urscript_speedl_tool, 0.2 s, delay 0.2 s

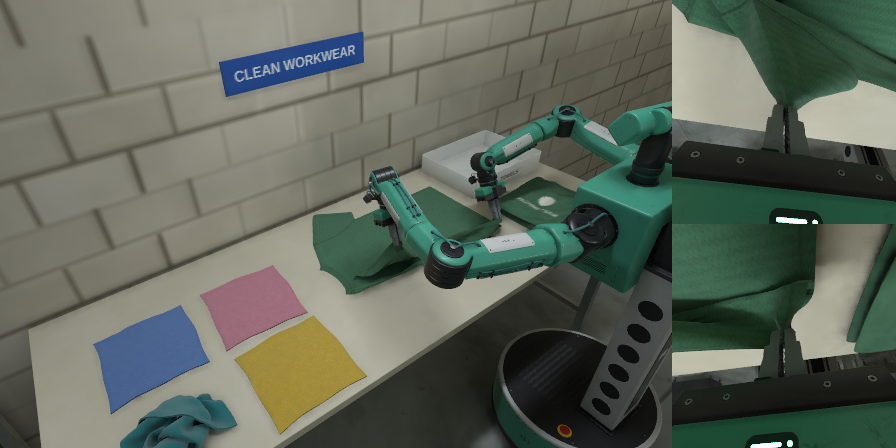R 552 949 1345, 26 87 -41, 83 2 56, 3. L 152 866 1110, 19 94 -27, 83 0 56, 4. Base. Camera 1025, -3 58 81, 100 5 0

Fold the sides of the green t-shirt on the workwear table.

speedl(in_tool([0.027, 0.003, -0.013, 0.01, -0.20, -0.02]), a=5) # right
rq_move(246) # right
speedl(in_tool([0.084, -0.006, -0.009, -0.01, -0.23, 0.00]), a=5) # left
rq_move(247) # left
set_base([0.000, 0.000, 0.00])
